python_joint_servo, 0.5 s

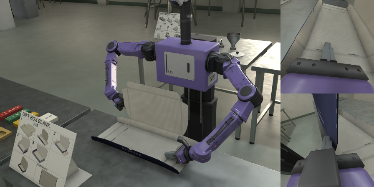R joints 62 91 76 122 8 -49 -113, 348 -193 906, 18 95 -24, 98 -19 -1, 0. L joints 77 52 62 81 10 -56 75, 502 154 819, 3 -90 -43, -100 -3 -1, 0. Torso joints 759. Base. Camera 1508 856 1776, -69 -58 -44, -61 79 -8
right.servo_j([1.081, 1.590, 1.329, 2.125, 0.131, -0.858, -1.980])
right.gripper.move(0.000)
left.servo_j([1.348, 0.904, 1.087, 1.417, 0.178, -0.982, 1.300])
left.gripper.move(0.000)
torso.move(0.759)
base.move(0.000, 0.000, 0.000)

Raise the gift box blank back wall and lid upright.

right.servo_j([1.202, 1.406, 1.413, 2.078, -0.676, -0.729, -1.249])
left.servo_j([1.347, 0.887, 1.071, 1.402, 0.161, -0.970, 1.308])
torso.move(0.757)
